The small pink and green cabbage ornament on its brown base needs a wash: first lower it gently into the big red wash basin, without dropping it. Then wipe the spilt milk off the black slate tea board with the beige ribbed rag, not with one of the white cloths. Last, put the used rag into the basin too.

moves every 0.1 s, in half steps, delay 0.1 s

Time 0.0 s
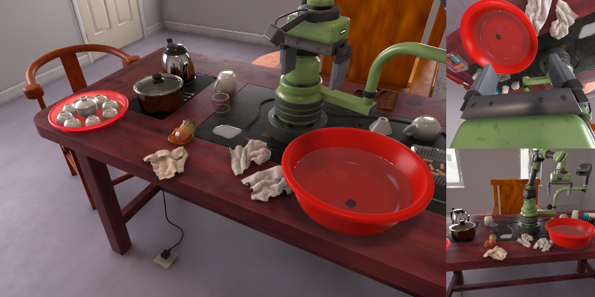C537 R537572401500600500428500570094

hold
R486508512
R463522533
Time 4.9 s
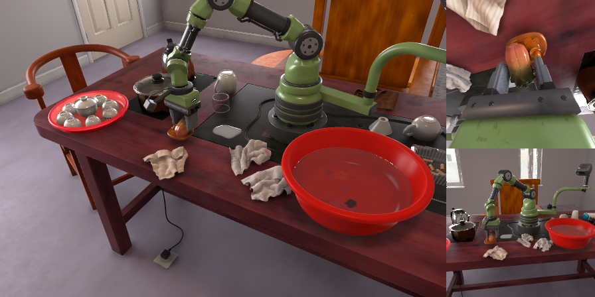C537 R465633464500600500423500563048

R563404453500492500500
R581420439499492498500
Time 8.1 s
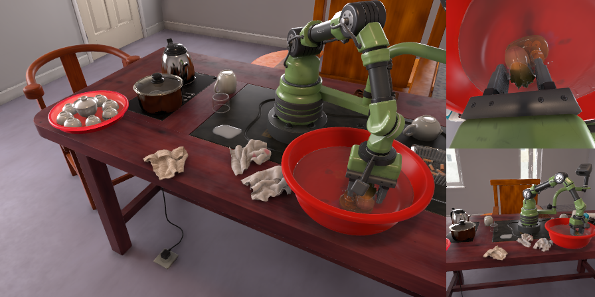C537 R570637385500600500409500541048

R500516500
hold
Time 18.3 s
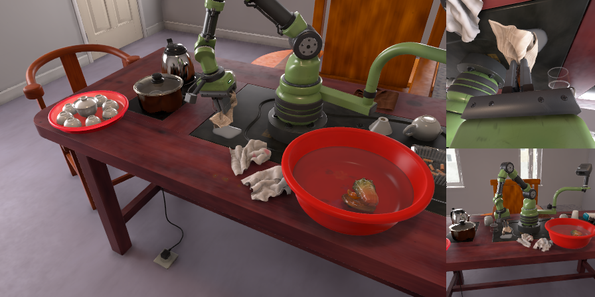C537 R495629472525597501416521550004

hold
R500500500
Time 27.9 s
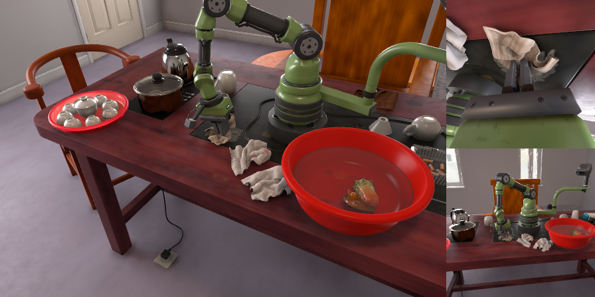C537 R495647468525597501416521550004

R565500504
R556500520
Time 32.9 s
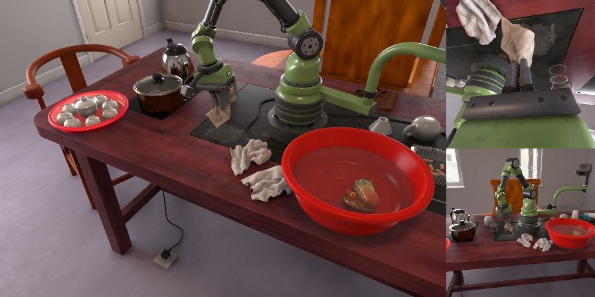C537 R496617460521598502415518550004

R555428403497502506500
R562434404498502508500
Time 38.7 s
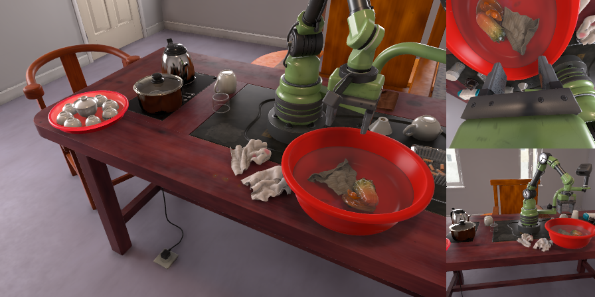C537 R560601403501600500414501551060

hold
hold
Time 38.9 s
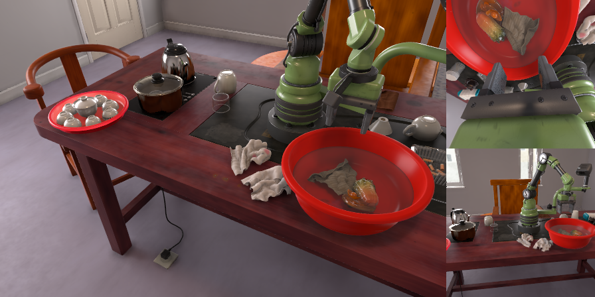C537 R560601403501600500414501551060

done
